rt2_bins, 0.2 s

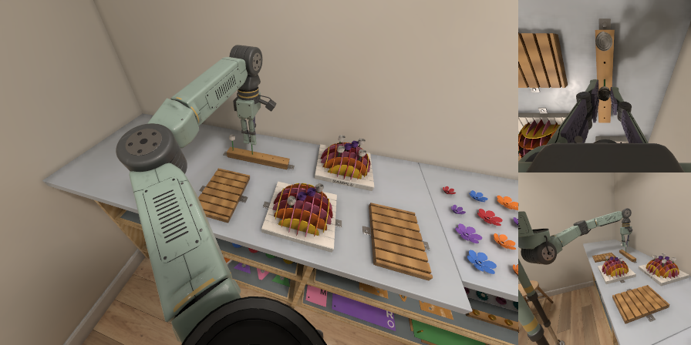R 842 -12 104, -1 -3 -100, 93 -36 0, 19. Base. Camera 238 -5 514, 72 -4 -70, -6 -100 0

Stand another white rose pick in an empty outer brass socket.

0 127 127 152 128 128 128 216 128 128 128
